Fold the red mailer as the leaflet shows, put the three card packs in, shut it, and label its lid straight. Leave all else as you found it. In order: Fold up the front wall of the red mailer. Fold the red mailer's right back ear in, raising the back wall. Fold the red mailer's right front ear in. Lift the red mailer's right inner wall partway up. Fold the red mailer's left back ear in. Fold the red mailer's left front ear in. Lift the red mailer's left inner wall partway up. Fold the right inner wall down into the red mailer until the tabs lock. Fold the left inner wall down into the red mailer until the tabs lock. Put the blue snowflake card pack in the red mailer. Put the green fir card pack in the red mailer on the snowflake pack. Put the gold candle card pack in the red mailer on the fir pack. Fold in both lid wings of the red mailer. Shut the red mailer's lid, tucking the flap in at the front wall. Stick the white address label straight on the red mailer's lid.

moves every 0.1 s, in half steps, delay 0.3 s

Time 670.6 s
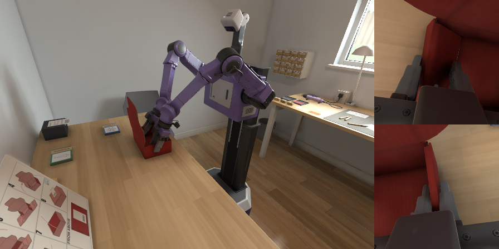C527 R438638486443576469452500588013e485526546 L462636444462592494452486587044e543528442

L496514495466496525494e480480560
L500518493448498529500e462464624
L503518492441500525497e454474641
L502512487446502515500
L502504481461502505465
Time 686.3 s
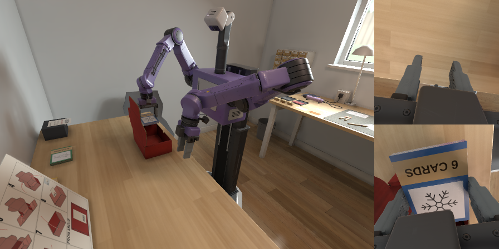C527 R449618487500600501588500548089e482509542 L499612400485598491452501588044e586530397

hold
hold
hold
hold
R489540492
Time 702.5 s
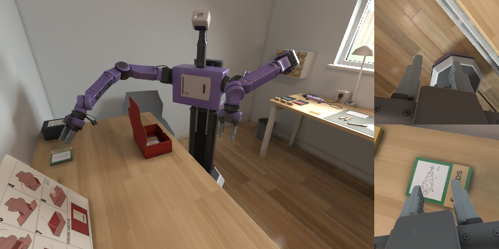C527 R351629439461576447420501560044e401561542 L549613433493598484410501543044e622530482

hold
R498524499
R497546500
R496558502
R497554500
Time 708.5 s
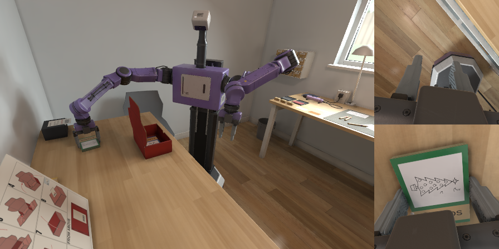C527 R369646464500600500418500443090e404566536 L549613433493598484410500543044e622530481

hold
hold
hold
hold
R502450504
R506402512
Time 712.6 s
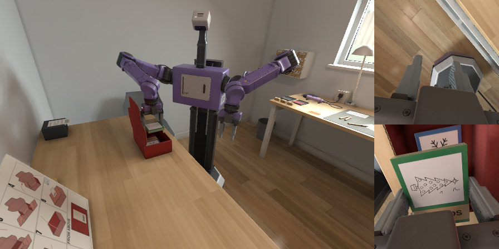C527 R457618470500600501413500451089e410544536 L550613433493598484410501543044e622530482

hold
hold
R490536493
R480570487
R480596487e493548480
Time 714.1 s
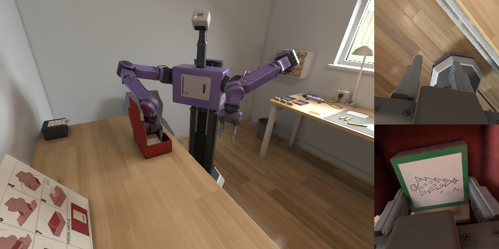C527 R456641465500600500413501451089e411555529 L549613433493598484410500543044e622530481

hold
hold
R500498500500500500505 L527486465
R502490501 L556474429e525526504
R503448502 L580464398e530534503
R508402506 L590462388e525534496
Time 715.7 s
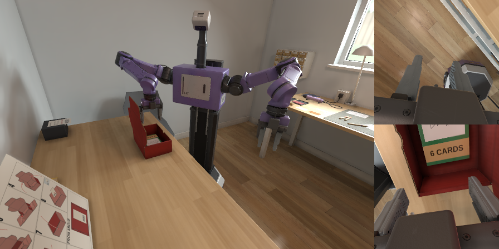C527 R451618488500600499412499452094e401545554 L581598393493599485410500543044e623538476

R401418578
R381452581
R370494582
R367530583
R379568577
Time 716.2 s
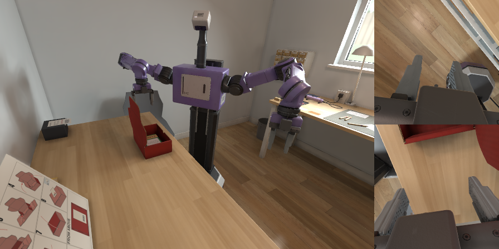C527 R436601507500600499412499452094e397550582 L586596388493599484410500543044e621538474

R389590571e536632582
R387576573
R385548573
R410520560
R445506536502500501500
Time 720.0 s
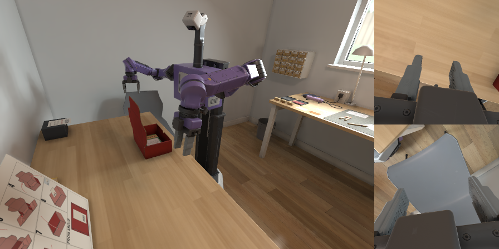C527 R398612601500600500400500500094e444588664 L493596383486598490441500581044e566537441

B500500412
R502500501 B500500411
B500500409
R502500501 B500500408
L500498500 B500500407
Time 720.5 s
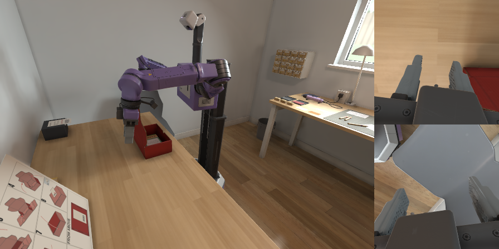C527 R415612638500600500404500529094e477588685 L441596402484599494468500595044e528537436

B500500408
B500500408
L500500500 B500500409
B500500409
B500500410
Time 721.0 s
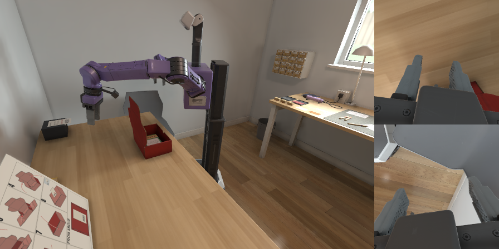C527 R445612671500600500419500559094e519588695 L393596439483599500500500600044e487537443

B500500412
B500500414
B500500416
B500500419
B500500422
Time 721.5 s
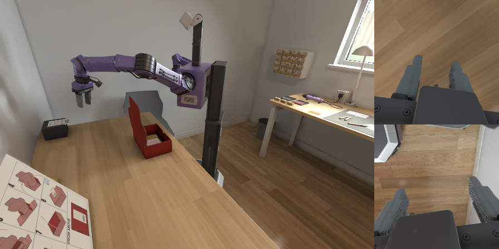C527 R483612693500600500442500581094e562588692 L361596489484599505532500595044e451537463

L501500498 B500500425
B500500428
B500500432
R498500499 B500500436
B500500440
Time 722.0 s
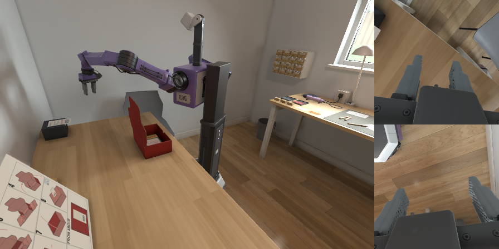C527 R522612700500600500467500594094e597588678 L347596540486599509557501582044e425537489

B500500445
L500498497 B500500449
B500500454
B500500459
B500500464
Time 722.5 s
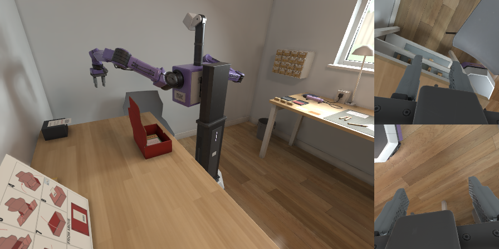C527 R552612699500600500489500599094e620588660 L346596581488599512574501567044e411537514

B500500469
R499500502 B500500474
L500500497 B500500480
B500500486
R497498500 B500500492
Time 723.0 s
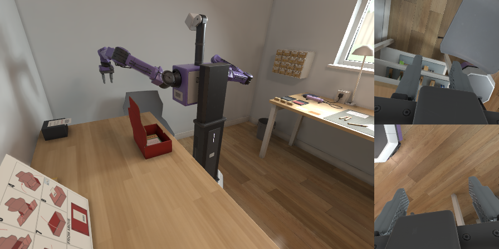C527 R571612694500600500503500600094e633588646 L350596607490598514583501556044e406537532

B499500497
B492500499
B480500500
L502498494 B466500500
L504494491 B453500500
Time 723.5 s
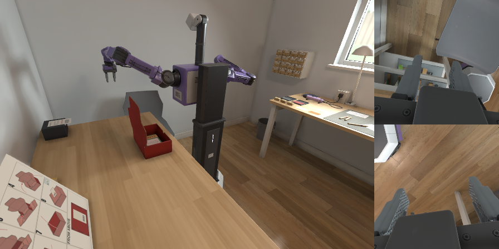C527 R577612692500600500508500600094e637587641 L352596615491598515586501552044e404537537

B444500500
B437500499
B434500499
B434500499
B437500500
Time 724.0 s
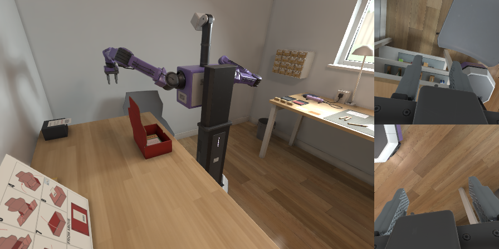C527 R587612677500600500508500600094e646587626 L362596599491599514586500552044e414537521

B444500499
B453500499
R498502503 B465500499
B478500500
B492500502
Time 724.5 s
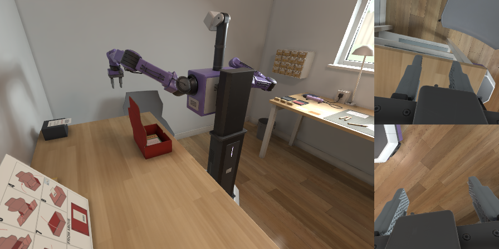C527 R604612648500600500508500600094e664587598 L379595571491598515586500552044e431537494

B499500508
B501500520
L498502499 B500500534
R500498497 B500500547
B500500557
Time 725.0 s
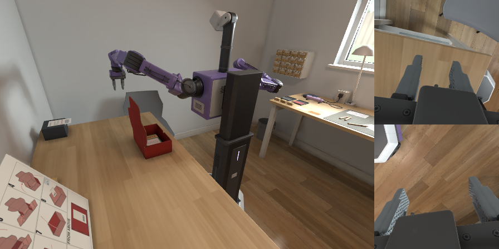C527 R609612640500600500508500600094e668588590 L384596562490598515585501552044e436537485

R497500500 L498500496 B500500566
R496500502 B500500572
B500500578
B500500581
B500500582
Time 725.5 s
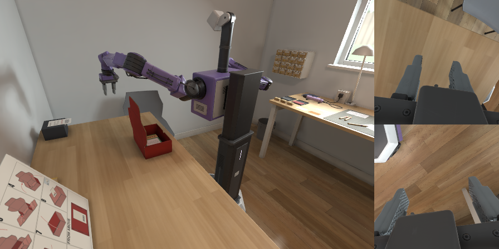C527 R586612646500600500491500600094e654587607 L378596531488598513575501566044e443537464

L501500498 B500500580
B500500577
B500500572
B500500564
B500500554
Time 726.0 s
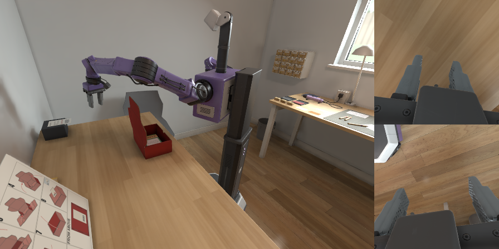C527 R547612648500600500463500593094e623587629 L380596479485598509554500584044e461537432

L500500503 B500500543
R502502501 B500500532
L499500504 B500500519
R503500502
R503500502 L498498503
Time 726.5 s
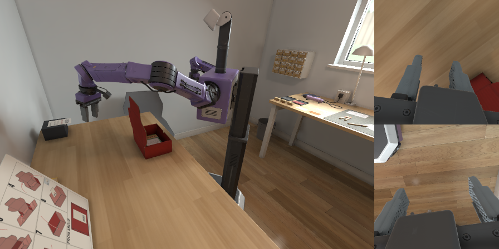C527 R518612641500600500444500583094e596587640 L391596440484598506535500594044e480538412

hold
hold
L500500500
hold
hold
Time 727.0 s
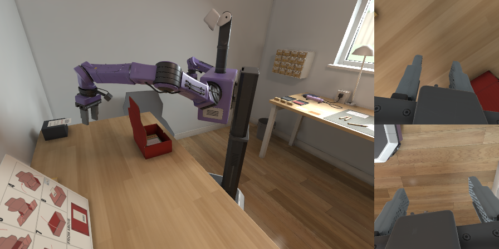C527 R514612640500600500441500581094e592587641 L393596435483598505531500595044e483537410

hold
L482520464500486510500
L465542426499470522500
L451562393497458530500
L445568381497452533500e515542464
L443570377496452535500e509544469
L444570378496450535500e502542477
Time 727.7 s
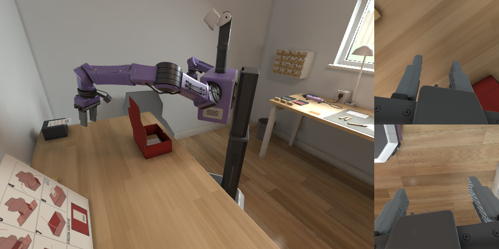C527 R514613640500600500441500581094e593587641 L392597433481598504529501596044e484539409

L444570378495452536500e495536486
L443568377495450536500e487530498
L443568377495452536500e475530506
L442568378497452538500
L443568379497452538500
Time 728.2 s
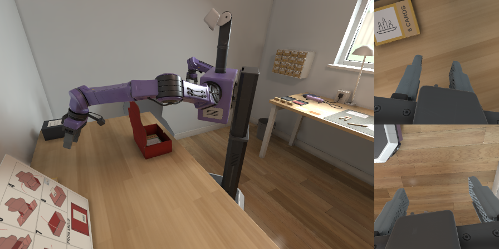C527 R514612640500600500441500581094e593587640 L380612408459591491492506600044e485546403

L446564386496454535500
L460546417496466525500
L476524452
hold
hold
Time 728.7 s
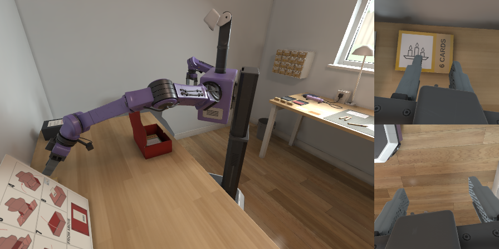C527 R514612640500600500441500581094e592588641 L369626384444578473459502591044e478553407

L500498500
hold
L498514499
L497536498
L495554496
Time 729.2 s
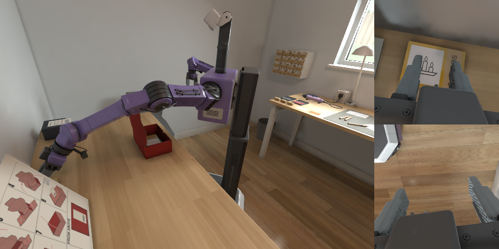C527 R514612640500600500441500581094e592587641 L366628378442575467452500587044e474555410

L497558498
L497552498
L500542500
L500530500
hold
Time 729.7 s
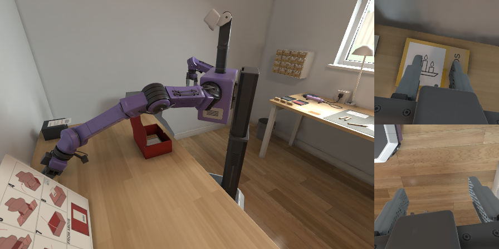C527 R514612640500600500441500581094e592587641 L366635377442575467451501587044e472558412

L513506510e508490493
L540506523500500500500
L565506537
L583506543
L591506546e542426487
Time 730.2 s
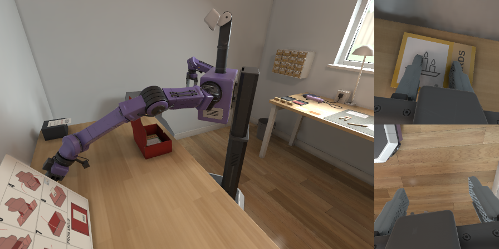C527 R514612640500600500441500581094e592587641 L366640377441574467451500587044e470561413

L593506546
L592506547
L591506549
L585506550
L578506546e538468489
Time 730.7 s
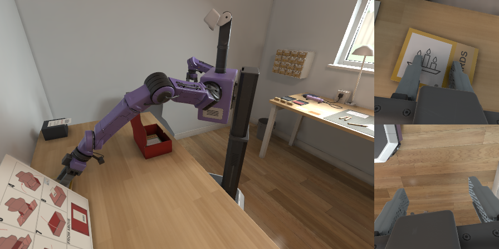C527 R514613640500600500441500581094e593587641 L380640385441574467452500588044e477547410

L561506536e522468501
L539506522
hold
hold
hold
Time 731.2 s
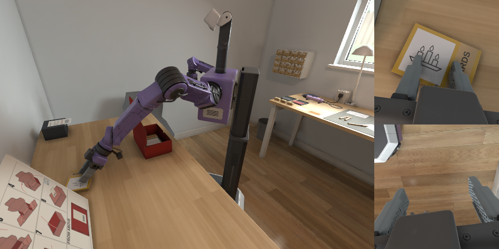C527 R514612640500600500441500581094e592587641 L395640394441574467452500587044e487541405

hold
L504454498501498498540e489436554
L504410498502496497540e489394597
L500402497508488496536e479386624
L500430500512478494500e464418628
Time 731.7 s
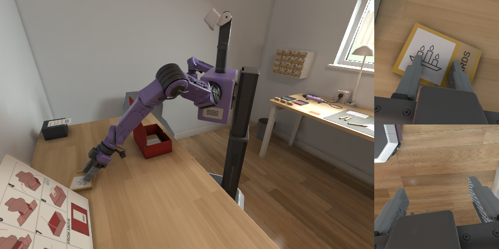C527 R514612640500600500441500581094e593587640 L398640396441574467451500587044e488539405

L500466500516470492500e445450632
L493484500518468493500e458476589
L490490500518468493500e485496526
L492490501523458492500e510516460
L496490502535440487500
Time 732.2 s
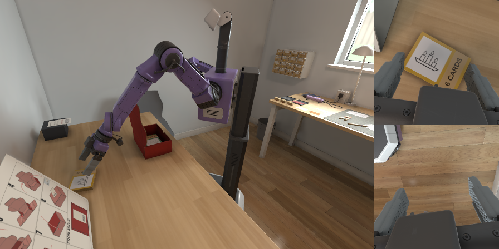C527 R514612640500600500441500581094e592587641 L399627395448578466441496581094e483523425

L497494500546424482500
L494498501551414479500
L493500502555410477500
L492498504554410478500e461568478
L493498502554410478500e459574484
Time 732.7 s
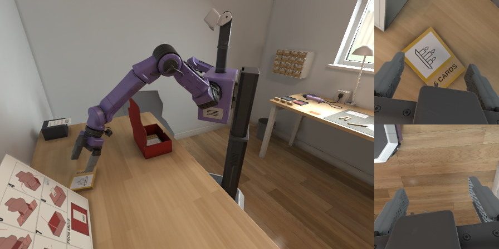C527 R514612640500600500441500581094e593587640 L397625395467588467416488552094e482525423

L494498501554410478500
L494498501544426481500
L494498501528452489500
hold
hold
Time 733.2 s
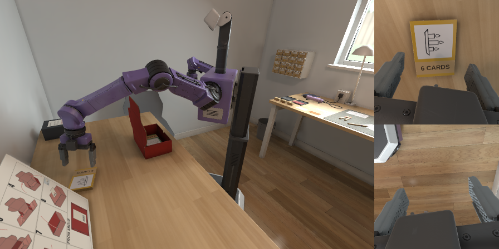C527 R514612640500600500441500581094e592588641 L395625395496600491401495488094e475539419

hold
hold
hold
hold
L501502498
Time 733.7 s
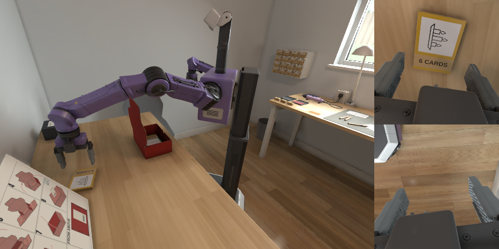C527 R514612640500600500441500581094e592588641 L395625395500600500404500473094e471544418

hold
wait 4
L503536500496500515500
L506570499492500527500
L507590500493500530500
L506584499494500525500e514502478
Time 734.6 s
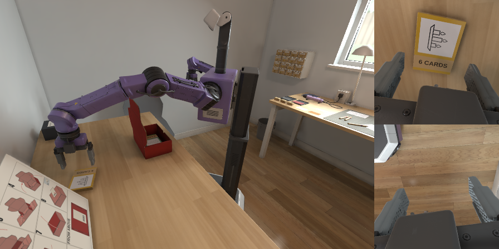C527 R514612640500600500441500581094e592588641 L395625395500600500404500474094e471545418

L503568500
L500552500
L493532500
L485518496501500498500
L485514496506500482500
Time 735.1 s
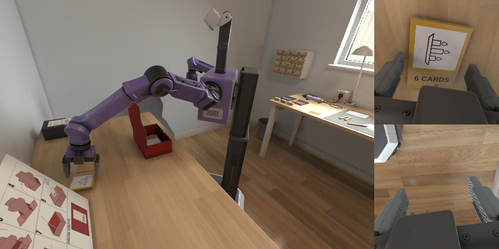C527 R514612640500600500441500581094e592587641 L396639395485599496405484474094e475543415

L490518497510500467500
L496516499510500467500
L499510502506500479497
L502504501
L502498501501500498497
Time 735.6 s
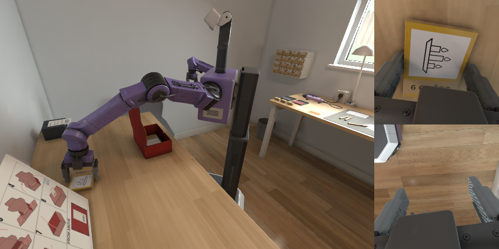C527 R514612640500600500441500581094e592587641 L394644394491600497404491473094e470551416

L503498500500500500500
L500500500500500500497
hold
hold
hold
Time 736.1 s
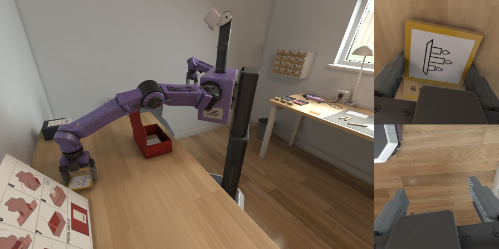C527 R514612640500600500441500581094e592587641 L394646394500600500404500473089e466557419

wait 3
L500498500
hold
hold
L500446503
L502396511
L501358536501500506500
L503352562501500508500e547398498
L504364594504500511500
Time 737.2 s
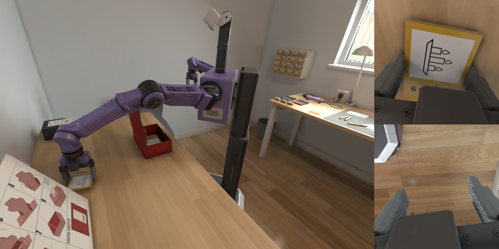C527 R514612640500600500441500581094e592587641 L394645394500600500404500473089e467556419

L504378614505500514500
L505388626505500514500
L503392632505500514500
L503392635505500514500e543424535
L505398629506500515500
